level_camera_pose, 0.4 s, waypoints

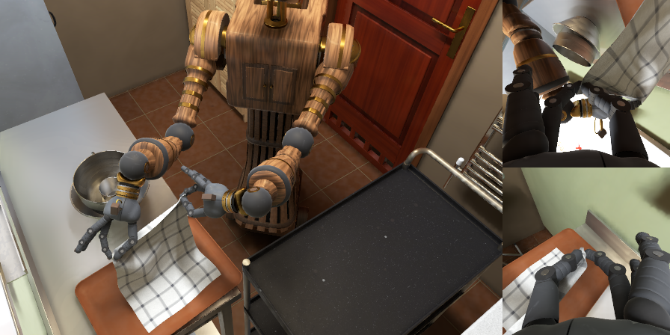R -356 959 503, -21 53 -82, -97 -23 10, 0, tips 0 -14 146, 23 79 144, 0 4 148, -23 79 144. L -183 939 655, -85 42 32, -13 42 -90, 0, tips 0 1 142, 23 -85 142, 0 -10 150, -23 -85 142. Camera 1180, 0 77 64, 100 0 0
R411740376479553418403477510000t500500500i500500500m500500500r500500500 L454735414415542532487542410000t500500500i500500500m500500500r500500500

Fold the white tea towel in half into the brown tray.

R403753385474555421404474514000t500511496i500499501m500486493r500499500 L449746421416527546470548418000t500480488m500543470
